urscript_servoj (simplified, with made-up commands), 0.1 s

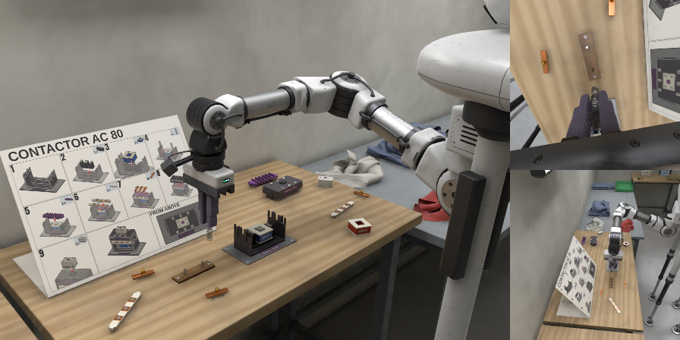R joints -4 109 -90 98 -72 88 -4, 540 420 975, 0 1 -100, 96 27 0, 12. Torso joints 603. Base. Camera -334 789 1465, 82 -44 -37, -47 -88 2
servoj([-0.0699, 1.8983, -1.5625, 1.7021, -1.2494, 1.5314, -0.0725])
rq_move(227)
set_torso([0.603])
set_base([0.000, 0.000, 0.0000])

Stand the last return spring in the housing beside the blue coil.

servoj([0.0893, 1.9110, -1.4882, 1.8172, -1.2220, 1.5622, -0.0988])
rq_move(234)
